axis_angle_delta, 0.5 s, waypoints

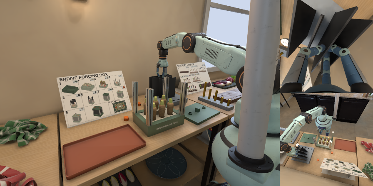R 658 -162 187, -1 0 -100, 100 -3 -1, 1, tips 0 -11 146, 6 4 146, -6 4 146. Base. Camera -180 585 449, 80 -50 -34, -54 -84 0

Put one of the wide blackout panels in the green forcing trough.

position: -0.2 0.0 1.4; rotation: -0.20 -0.98 0.00 0.9; gripper: 1.9; thumb: 0.0 2.0 -1.2; index: -2.6 -1.5 -2.1; middle: 2.3 -1.5 -2.0
base: 0.0 0.0 0.0
